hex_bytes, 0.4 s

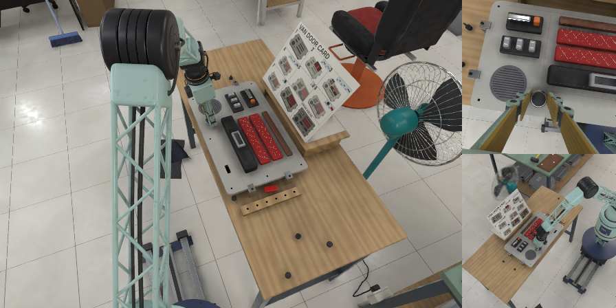R -88 952 852, 14 99 6, 36 0 -93, 46. Base. Camera 1036, 0 82 57, 100 0 0

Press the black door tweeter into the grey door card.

7EB7FC876800800800CD3800800800
